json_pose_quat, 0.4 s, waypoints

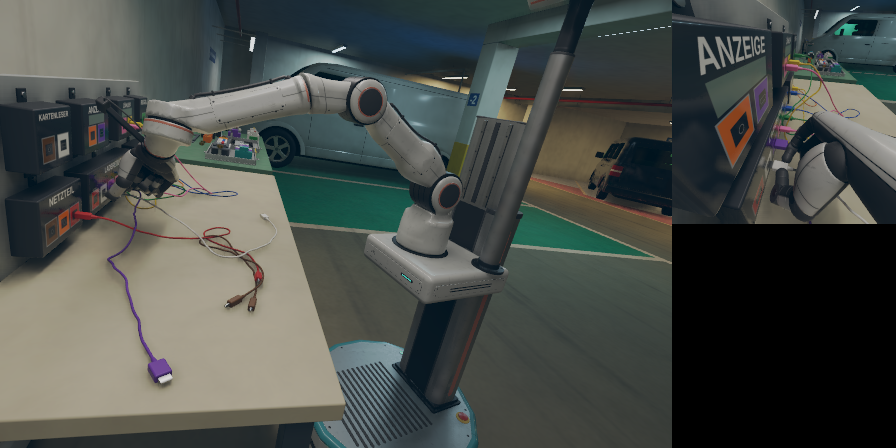R 848 -222 908, 49 -19 -85, -36 -93 0, 2, tips 26 50 155, 26 83 156, 9 64 89, -15 62 79, -31 60 71. Base. Camera 821 722 1210, -50 -81 -31, -86 47 18
{"arm": {"position": [0.848, -0.222, 0.908], "rotation": [0.052, 0.946, -0.176, 0.266], "gripper": 0.002, "thumb": [0.026, 0.050, 0.155], "index": [0.026, 0.083, 0.156], "middle": [0.009, 0.064, 0.089], "ring": [-0.015, 0.062, 0.079], "little": [-0.031, 0.060, 0.071]}, "base": [0.000, 0.000, 0.000]}

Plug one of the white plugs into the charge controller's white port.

{"arm": {"position": [0.852, -0.224, 0.909], "rotation": [0.052, 0.946, -0.176, 0.268], "gripper": 0.000, "thumb": [0.027, 0.062, 0.149], "index": [0.029, 0.071, 0.150], "ring": [-0.015, 0.062, 0.078], "little": [-0.031, 0.059, 0.072]}}
